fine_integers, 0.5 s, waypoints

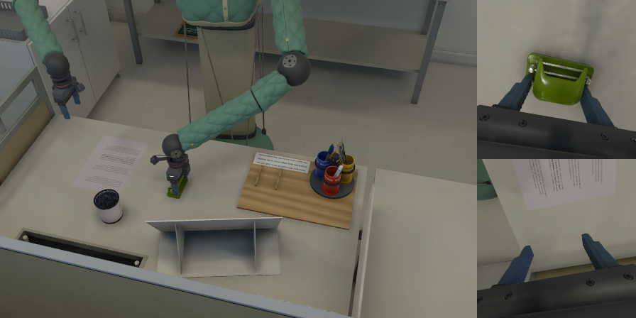R 581 -524 226, 0 0 -100, 99 -14 0, 80. L 768 -82 28, 0 0 -100, -98 19 0, 76. Base. Camera 2026 310 1519, -68 -9 -72, -10 99 -3
58101,-52358,22552,-23707,-20609,77,8009,76761,-8231,2779,19935,-24236,43,7592,0,0,0

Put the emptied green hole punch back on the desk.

58198,-52388,22448,-23701,-20604,92,8009,76701,-8202,1635,19911,-24211,-107,7680,4,3,-3
